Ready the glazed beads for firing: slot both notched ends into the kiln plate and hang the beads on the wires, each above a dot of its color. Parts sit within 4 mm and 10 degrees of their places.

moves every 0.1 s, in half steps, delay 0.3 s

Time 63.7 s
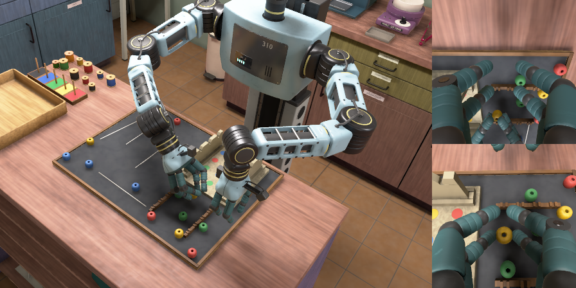C542 R500717447556571457439500421005t518489629i519510628m481517630r481483630e454673547 L522712425500600500439500421026t519521631i519479631m481479631r481521631e594664453

R414488582 L499498504
R410498585
R417510579
R429524569
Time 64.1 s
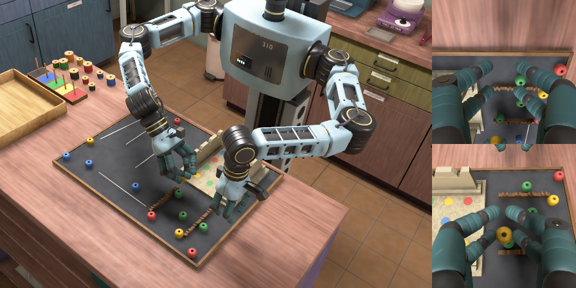C542 R490711456556571457439500421004t518489628i519509628m481517630r481483630e445671558 L522712425500600500439500421026t519521631i519479631m481479631r481521631e593664453

R447542553
R463556536
R478564523
R487562514
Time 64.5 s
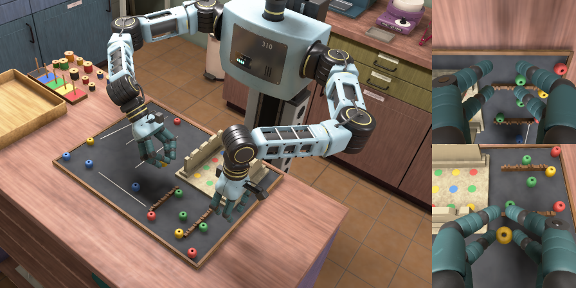C542 R476713468556571457439500421004t518489628i519509628m481517630r481483630e439673570 L522712425500600500439500421026t519521631i519479631m481479631r481521631e593664453

R495552510e502514501
R498540507e503512497
R499526504e503506495
R501514502
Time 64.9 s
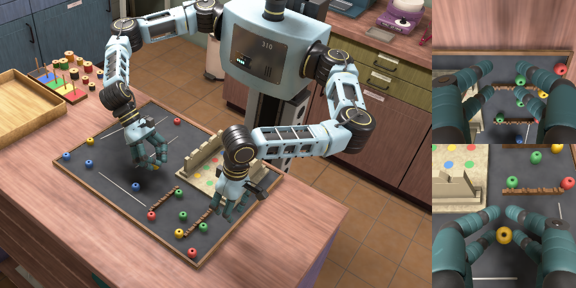C542 R472723472556571457439500421004t518489628i519509628m481517630r481483630e439677572 L522712425500600500439500421026t519521631i519479631m481479631r481521631e593664453

R501506502
hold
hold
hold
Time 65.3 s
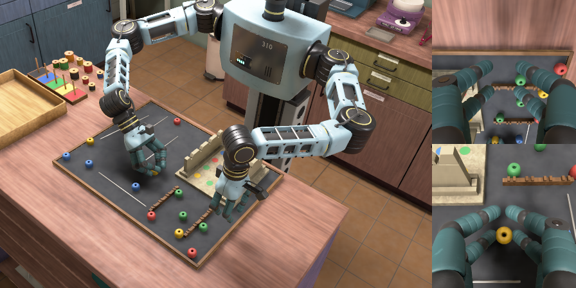C542 R472727472556571457439500421004t518489628i519509628m481517630r481483630e439678572 L522712425500600500439500421026t519521631i519479631m481479631r481521631e593664453

hold
Rt500497501i500503501m500495498r500505498
Rt500491502i500510503m500502500r500498500
Rt500488502i500514503m500506500r500493500
R501492502t500490502m500507501r500493501
R502486501i500508501
